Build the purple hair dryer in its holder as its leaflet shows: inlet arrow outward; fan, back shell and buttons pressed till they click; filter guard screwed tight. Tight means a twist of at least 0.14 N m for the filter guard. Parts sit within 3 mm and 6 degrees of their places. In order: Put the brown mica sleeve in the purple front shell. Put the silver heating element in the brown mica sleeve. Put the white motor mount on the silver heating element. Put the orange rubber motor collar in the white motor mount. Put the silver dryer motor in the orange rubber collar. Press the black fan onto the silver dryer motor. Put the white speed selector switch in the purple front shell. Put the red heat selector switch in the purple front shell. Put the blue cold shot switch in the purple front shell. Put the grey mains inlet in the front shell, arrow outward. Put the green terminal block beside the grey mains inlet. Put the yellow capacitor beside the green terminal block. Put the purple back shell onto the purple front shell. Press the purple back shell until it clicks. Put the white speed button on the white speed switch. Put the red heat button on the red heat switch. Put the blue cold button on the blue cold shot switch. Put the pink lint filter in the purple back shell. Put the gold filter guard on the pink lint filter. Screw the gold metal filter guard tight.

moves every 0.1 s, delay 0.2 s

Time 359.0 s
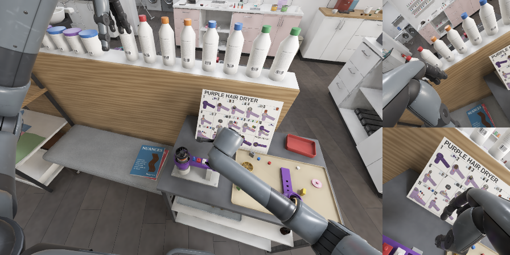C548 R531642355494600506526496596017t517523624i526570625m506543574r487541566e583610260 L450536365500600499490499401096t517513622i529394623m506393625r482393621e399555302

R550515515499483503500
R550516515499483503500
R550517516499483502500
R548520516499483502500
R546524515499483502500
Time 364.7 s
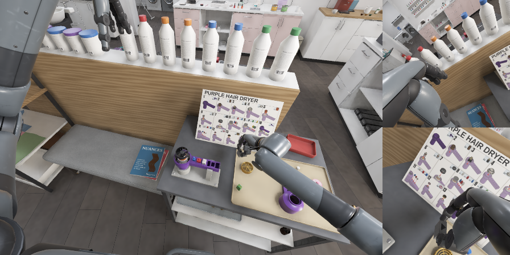C548 R555654354481598502511500599011t516527623i525564625m506545564r486543556e604601248 L450536365500600499490499401096t517513622i529394623m506393625r482393621e400555302

R465484479500519500500
R465488479500519500500
R465494479499518500500
R467501480499516500500e471516501
R477509487500510500500
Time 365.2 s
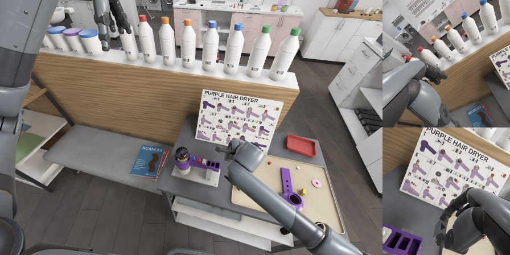C548 R538647344481598509541499591011t517527623i525565625m506545564r486543556e593610244 L450536365500600499490499401096t517513622i529394623m506393625r482393621e400555302

R489515494500504499500
R497512498
hold
R501501500
hold
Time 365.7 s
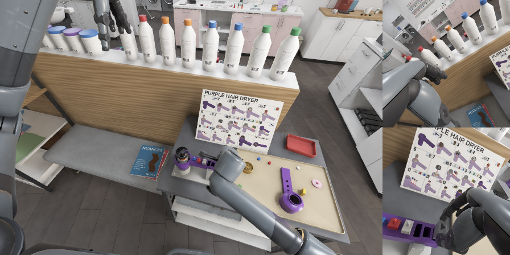C548 R530651339483598511552499585011t517527623i525565625m506545564r486543556e584615243 L450536365500600499490499401096t517513622i529394623m506393625r482393621e400555302

hold
R500500500500499500500
R500501500
R500501500500498500500
R500502500
